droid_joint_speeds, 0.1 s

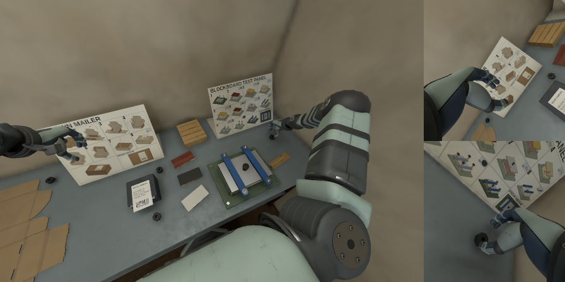R joints 117 49 -19 74 -21 -4 -32, 487 -576 61, -1 1 -100, 98 -22 -1, 45, tips 13 10 104, 20 68 105, 5 68 105, -8 34 56. L joints 160 47 37 118 51 -10 -34, 484 242 349, 1 0 -100, -99 17 -1, 36, tips 12 -15 104, 20 -63 105, 6 -63 105, -8 -34 55. Torso joints 820. Base. Head -23 53. Camera 123 -31 695, 56 -23 -80, -39 -92 0

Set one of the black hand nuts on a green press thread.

[-0.10, 0.08, 0.07, -0.15, -0.02, -0.08, 0.07, 0.44, 0.000, 0.000, 0.000, 0.000, 0.000, 0.000, 0.000, 0.000, 0.000, 0.000, 0.000, 0.000, 0.00, 0.00, 0.00, 0.00, 0.00, 0.00, 0.01, 0.56, 0.000, 0.000, 0.000, 0.000, 0.000, 0.000, 0.000, 0.000, 0.000, 0.000, 0.000, 0.000, 0.000, 0.000, 0.000, 0.00, 0.00, 0.00]
